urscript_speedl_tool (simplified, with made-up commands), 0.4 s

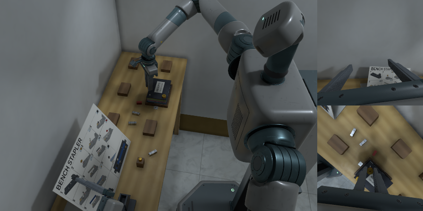R -59 1073 1087, -1 100 -1, -41 0 91, 22. L -265 816 336, -81 30 51, 36 -43 83, 128. Base. Camera 1203, -1 75 66, 100 1 0

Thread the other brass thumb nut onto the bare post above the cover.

right: speedl(in_tool([0.001, -0.001, 0.000, 0.00, -0.02, -0.01]), a=5)
right: rq_move(230)
left: speedl(in_tool([0.000, 0.000, 0.000, 0.00, 0.00, 0.00]), a=5)
left: rq_move(0)
set_base([0.000, 0.000, 0.000])
